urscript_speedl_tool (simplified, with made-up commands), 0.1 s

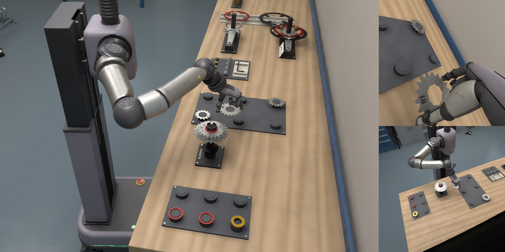R 147 794 1112, 2 100 0, 99 -2 16, 51, tips 13 -4 105, 12 82 106, 5 38 54, -8 35 48. Base. Camera 916, 0 62 79, 100 0 0

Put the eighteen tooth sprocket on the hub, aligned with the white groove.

speedl(in_tool([-0.163, -0.167, -0.128, 0.00, 0.00, -0.48]), a=5)
rq_move(142)
set_thumb([0.000, 0.000, 0.000])
set_index([0.000, 0.000, 0.000])
set_middle([0.000, 0.000, 0.000])
set_ring([0.000, 0.000, 0.000])
set_base([0.000, 0.000, 0.00])
